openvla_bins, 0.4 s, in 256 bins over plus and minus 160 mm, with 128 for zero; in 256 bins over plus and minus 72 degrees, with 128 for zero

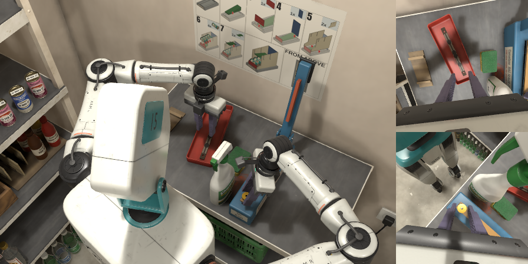R 151 196 1285, -22 59 78, 0 -80 60, 36. L 27 -10 1420, 4 61 79, 83 42 -36, 40. Camera 1253, -4 -61 -79

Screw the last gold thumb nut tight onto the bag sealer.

128 128 129 127 109 103 37 128 128 128 128 128 128 80
